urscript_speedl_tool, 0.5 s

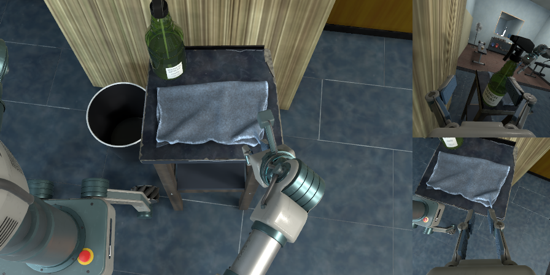R 95 858 270, -19 83 53, 94 0 33, 27. L -189 759 636, 98 7 -18, -16 -27 -95, 96. Camera 1717, -1 95 33, 100 1 0

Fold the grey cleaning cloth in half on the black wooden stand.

speedl(in_tool([-0.002, -0.018, -0.035, 0.00, 0.00, 0.00]), a=5) # right
rq_move(184) # right
speedl(in_tool([0.000, 0.000, 0.000, 0.00, 0.00, 0.00]), a=5) # left
rq_move(0) # left
